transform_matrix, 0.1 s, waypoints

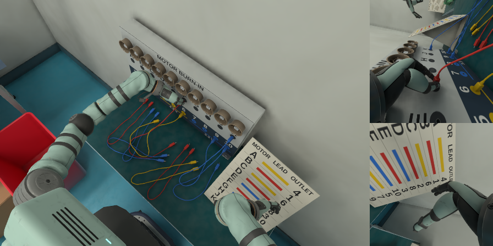R 458 -298 285, -10 -56 -82, 98 -18 0, 81, tips 13 -10 103, 18 89 104, 3 90 105. L 653 224 187, 56 -25 -79, -1 95 -31, 1, tips 14 -30 104, 14 -49 105, 6 -38 53. Base. Camera 225 -132 1075, 36 27 -89, 66 -75 4
right matrix: 0.151 0.983 -0.101 0.458 0.806 -0.182 -0.563 -0.298 -0.572 0.003 -0.821 0.285; gripper: 0.081; thumb: 0.013 -0.010 0.103; index: 0.018 0.089 0.104; middle: 0.003 0.090 0.105
left matrix: -0.831 -0.009 0.557 0.653 -0.177 0.952 -0.249 0.224 -0.528 -0.306 -0.792 0.187; gripper: 0.001; thumb: 0.014 -0.030 0.104; index: 0.014 -0.049 0.105; middle: 0.006 -0.038 0.053
base: 0.000 0.000 0.000

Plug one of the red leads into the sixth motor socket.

right matrix: 0.151 0.983 -0.102 0.460 0.806 -0.182 -0.563 -0.297 -0.572 0.003 -0.820 0.285
left matrix: -0.830 -0.012 0.558 0.665 -0.180 0.952 -0.248 0.225 -0.528 -0.306 -0.792 0.185; gripper: 0.000; thumb: 0.016 -0.057 0.091; index: 0.018 -0.025 0.092; middle: 0.006 -0.037 0.053
